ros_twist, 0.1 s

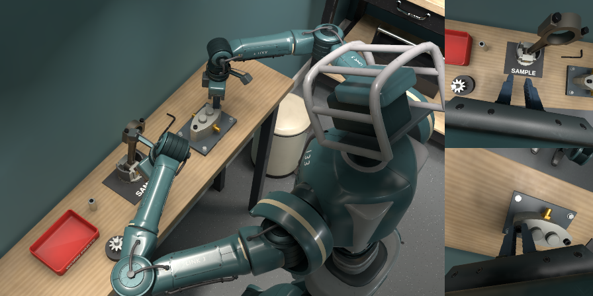R 532 -108 81, 0 1 -100, -61 79 1, 12. L 467 233 156, 47 1 -88, 1 -100 0, 22. Base. Camera -155 707 1320, 37 -46 -81, -74 -67 4

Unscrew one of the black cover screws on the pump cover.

right_twist: {linear: {x: -0.002, y: 0.003, z: 0.001}, angular: {x: 0.01, y: -0.01, z: -2.12}}
right_gripper: {position: 0.027}
left_twist: {linear: {x: 0.000, y: 0.000, z: 0.000}, angular: {x: 0.00, y: 0.00, z: 0.00}}
left_gripper: {position: 0.022}
cmd_vel: {linear: {x: 0.000, y: 0.000}, angular: {z: 0.00}}
